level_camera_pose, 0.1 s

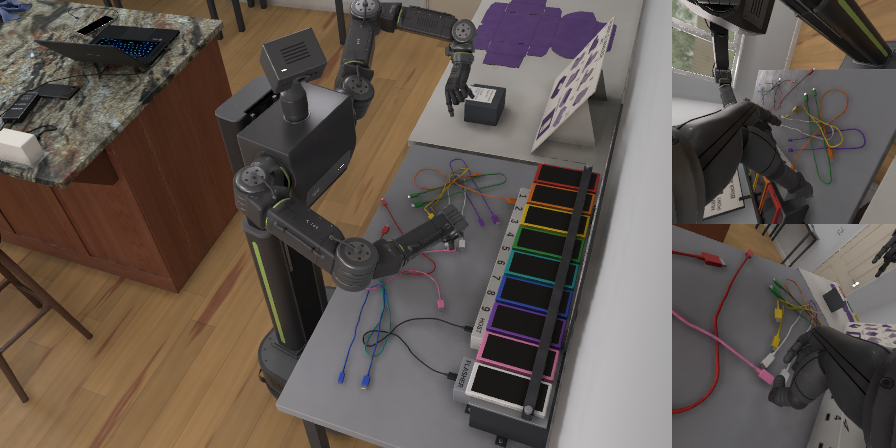R 165 1331 1208, 14 99 -1, 4 0 100, 12, tips 14 22 90, 14 57 92, 5 37 63, -9 34 55, -18 33 50. L 239 1155 1581, 32 91 -25, 68 -4 73, 61, tips 13 11 103, 13 -89 104, 5 -37 63, -8 -34 56, -18 -33 50. Base. Camera 1370, -8 71 70, 99 11 0
R541833552514599499504500600012t500500500i500500500m500500500r500500500l500500500 L560789645532591475568496573061t500500500i500500500m500500500r500500500l500500500 B500500500

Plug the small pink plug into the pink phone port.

R542836552514599509503491600012i500499500 Li500499500m500500501l501500500
